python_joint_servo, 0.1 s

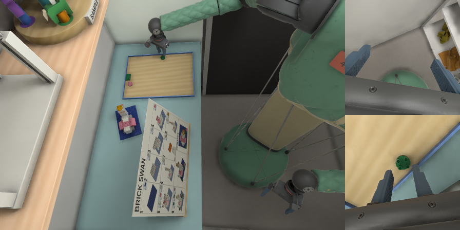R joints -53 22 54 97 53 -78 -47, 12 -840 58, 0 0 -100, 3 -100 0, 34. L joints -17 36 -46 121 -16 -66 61, 361 143 -11, 50 0 -86, 0 -100 0, 110. Torso joints 915. Base. Camera 595 -147 1049, -26 -33 -91, -62 77 -11
right.servo_j([-0.917, 0.384, 0.948, 1.698, 0.919, -1.365, -0.824])
right.gripper.move(0.034)
left.servo_j([-0.297, 0.628, -0.805, 2.114, -0.277, -1.159, 1.066])
left.gripper.move(0.110)
torso.move(0.915)
base.move(0.000, 0.000, 0.000)

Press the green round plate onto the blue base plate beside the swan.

right.servo_j([-0.916, 0.385, 0.947, 1.699, 0.918, -1.366, -0.820])
